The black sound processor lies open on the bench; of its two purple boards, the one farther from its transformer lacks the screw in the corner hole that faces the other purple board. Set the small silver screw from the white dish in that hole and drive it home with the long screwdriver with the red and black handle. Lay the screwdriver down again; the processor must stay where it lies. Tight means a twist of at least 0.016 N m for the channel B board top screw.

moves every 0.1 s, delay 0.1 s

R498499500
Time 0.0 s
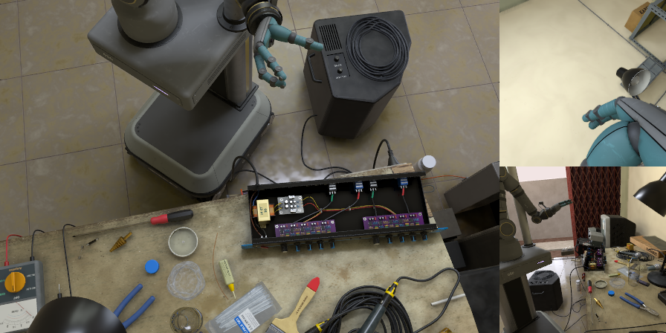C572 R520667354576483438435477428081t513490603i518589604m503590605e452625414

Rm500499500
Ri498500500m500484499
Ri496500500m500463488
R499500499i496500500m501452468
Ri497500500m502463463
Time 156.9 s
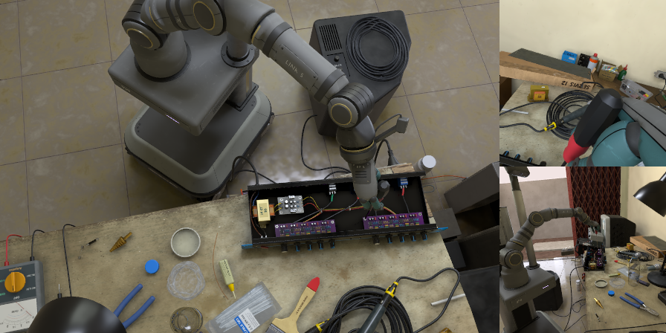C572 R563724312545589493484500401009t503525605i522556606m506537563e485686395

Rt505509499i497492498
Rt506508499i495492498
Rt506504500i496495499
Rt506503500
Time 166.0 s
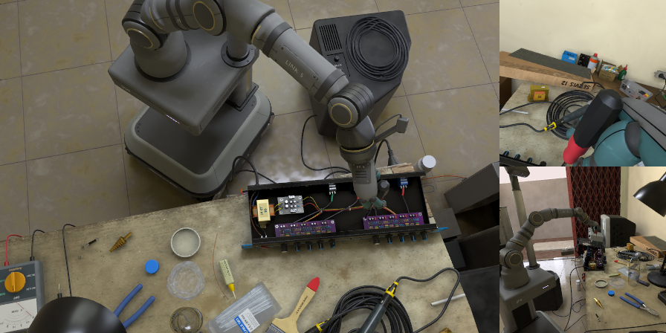C572 R563724312545589493484500401003t500528604i525551606m506537562e485686395

Rt507504500i496495499
hold
Rt507503499i497496498
Rt507504499i496496498
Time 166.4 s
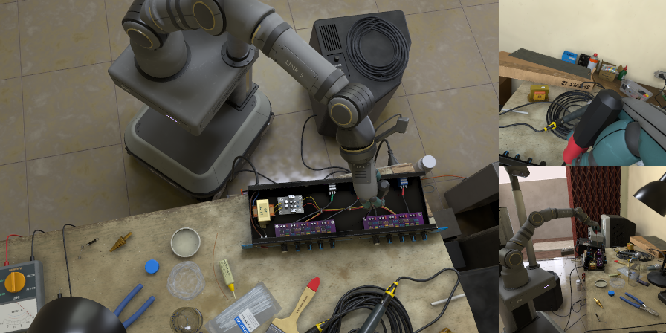C572 R563724312545589493484500401000t503530605i522549606m506537562e485686395

Rt508504498i495496498
Rt509505498i495496498
Rt509506498i495496498
Rt508507498
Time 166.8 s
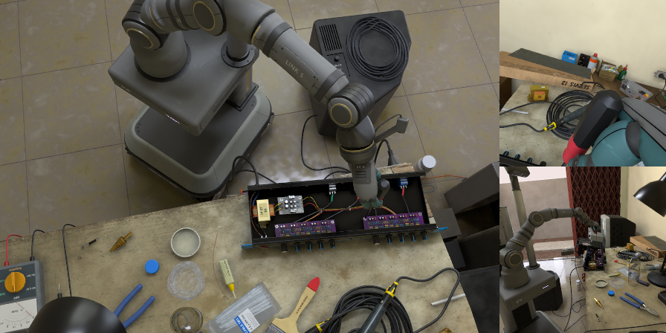C572 R563724312545589493484500401004t506527605i517551605m506537562e485686395

Rt507508498i498495499
Rt504500500i499502501
Rt503497499i499505500
Rt501496500
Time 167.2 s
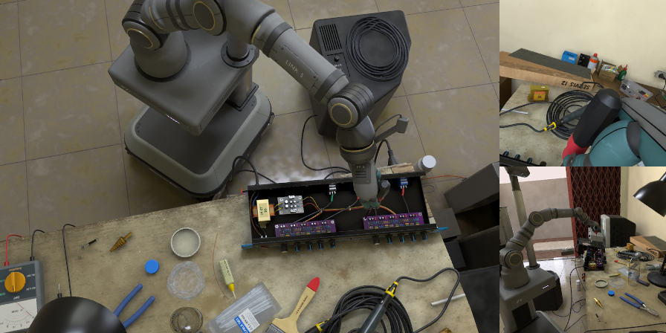C572 R563724312545589493484500401007t513526605i513553606m506537562e485686395

Rt496497500i503503500
Rt490500500i508500500
Rt487504500i512496500
Rt488506500i510494500
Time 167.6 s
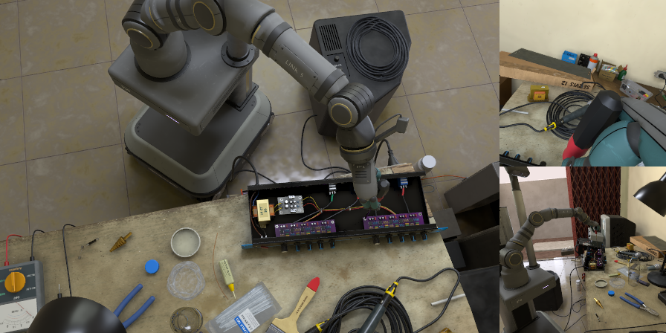C572 R563724312545589493484500401012t512522605i514557606m506537562e485686395

Rt495507500i504493500
Rt502508499i498492499
Rt507509499i495492498
Rt508505500
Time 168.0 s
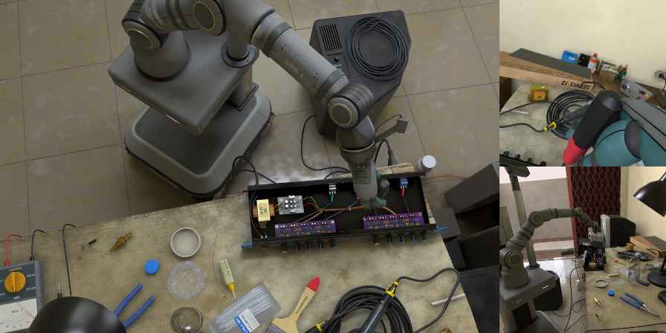C572 R563724312545589493484500401001t500529605i524549606m506537562e485686395

Ri497496499
Rt507503500i497496499
Rt507504499i496496499
Rt507504498i495496498
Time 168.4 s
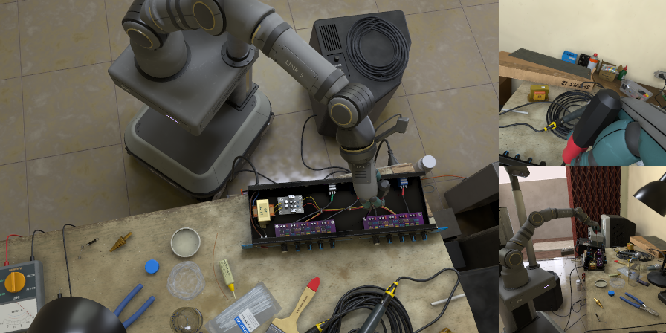C572 R563724312545589493484500401001t504530605i522549606m506537562e485686395

Rt508504498i495496498
Rt508505498i495496498
Rt509506498i496495498
hold
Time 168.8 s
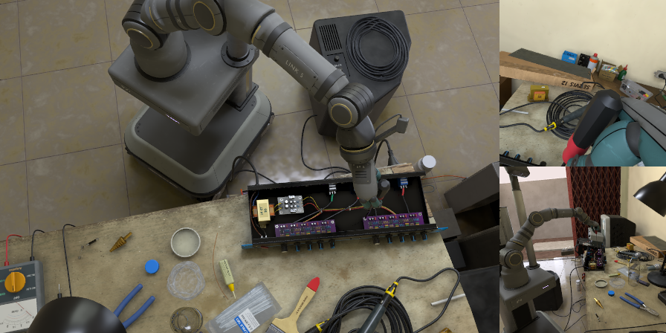C572 R563724312545589493484500401005t508526605i516551606m506537562e485686395

Rt504501500i498501500
Rt503498499i499504500
Rt502497499i499506500
Rt499497500i501504500
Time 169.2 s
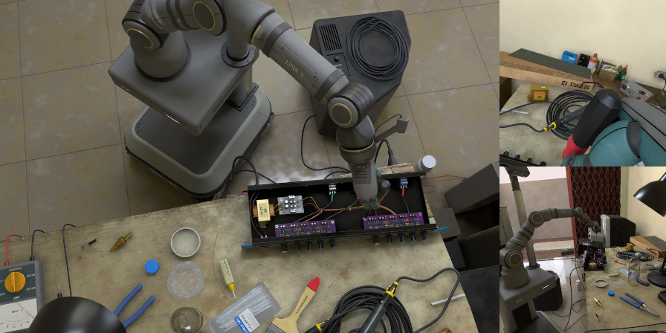C572 R563724312545589493484500401007t512525605i513553606m506537562e485686395

Rt493499500i507501500
Rt488503500i511497500
Rt487506500i511494500
Rt492507500i506494500
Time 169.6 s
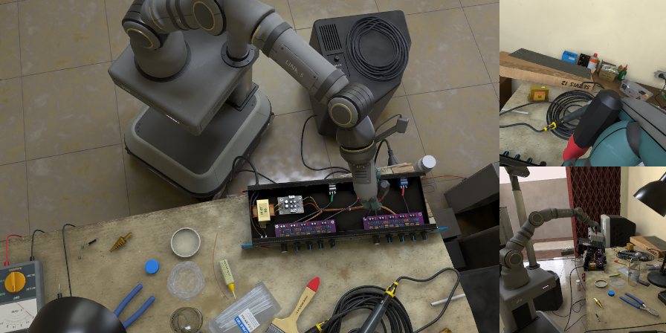C572 R563724312545589493484500401011t507523605i519556606m506537562e485686395

Rt500508500i501493499
Rt505508499i496492498
Rt507508499i496492498
Rt506504500i496495499
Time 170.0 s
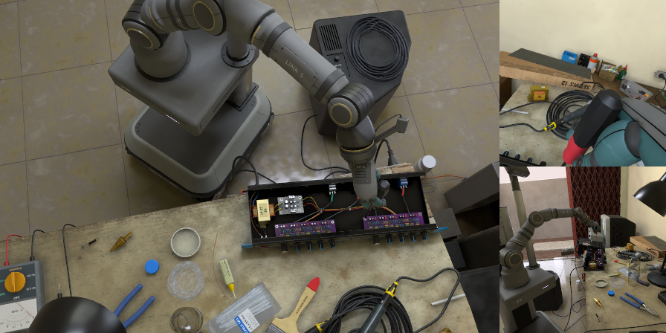C572 R563724312545589493484500401000t501531605i524549605m506537562e485686395

Rt507503500i497496499
Ri496496498
Rt508503499i496496498
Rt508504498i495496498
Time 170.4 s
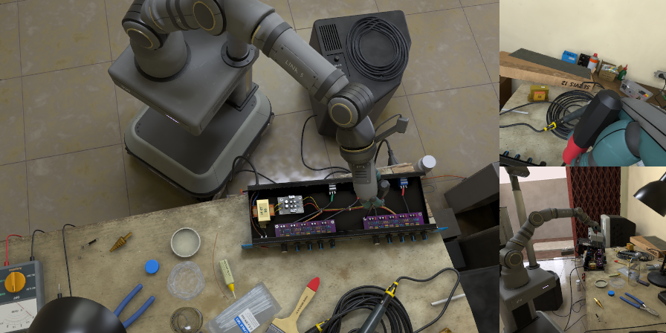C572 R563724312545589493484500401001t503529605i521549606m506537562e485686395

Rt509505498i495496498
Rt509506498i495496498
Rt508507498
Ri498495499
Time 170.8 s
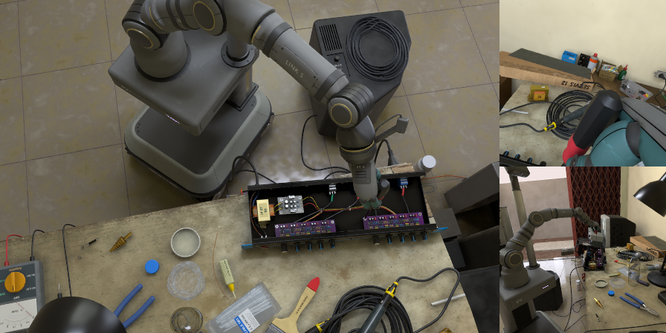C572 R563724312545589493484500401006t509526605i515551605m506537562e485686395

Rt503499500i499503501
Rt502496499i499505500
Rt500496500
Rt495498500i504503500
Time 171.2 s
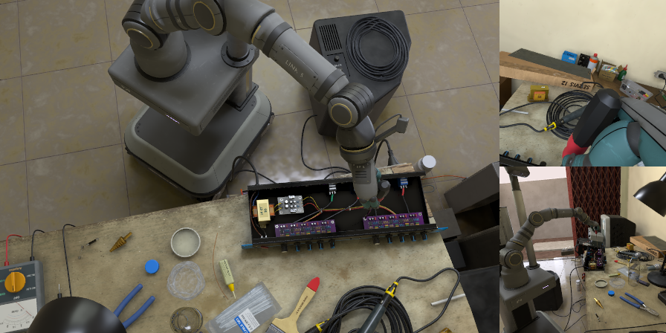C572 R563724312545589493484500401009t513524605i513554606m506537562e485686395

Rt490501500i510499500
Rt487505500i512496500
Rt490507500i509494500
Rt497508500i503493500
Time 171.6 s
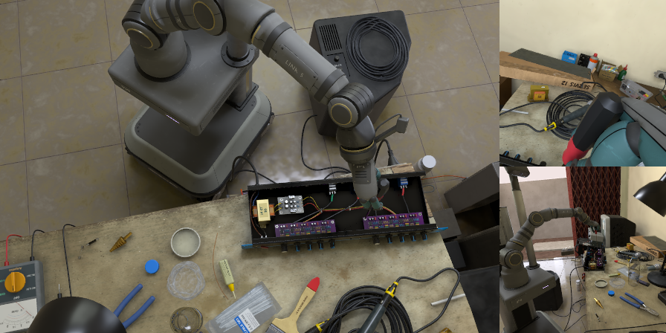C572 R563724312545589493484500401010t505523605i521555606m506537562e485686395

Rt503508499i498492499
Rt506508499i495491498
Rt507505500i496495499
hold
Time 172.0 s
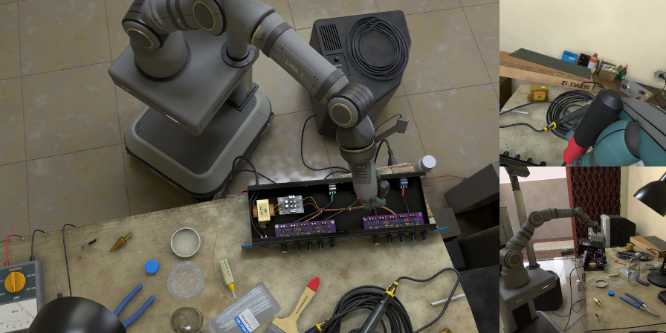C572 R563724312545589493484500401000t502531604i523548606m506537562e485686395

Rt507503499i497496498
Rt507503499i496496498
Rt508504498i495496498
Rt508505498i495496498
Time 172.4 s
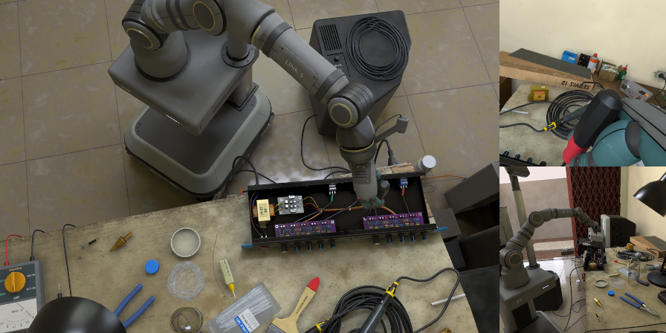C572 R563724312545589493484500401001t504529605i521549606m506537562e485686395

Rt508506498i495496498
Rt508507498i496495498
Rt507507498
Rt504500499i498502500
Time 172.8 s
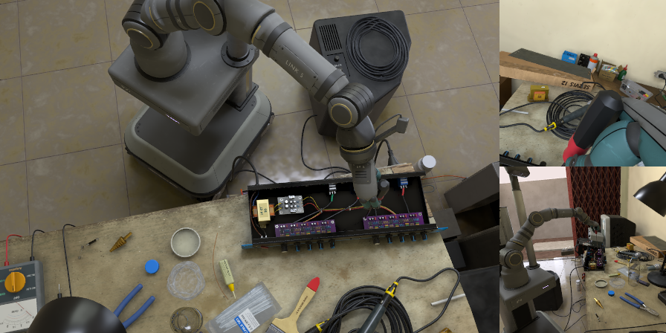C572 R563724312545589493484500401006t509526605i515551605m506537562e485686395

Rt503497499i499505500
Ri499506500
Rt497497500i502504500
Rt491500500i507500500
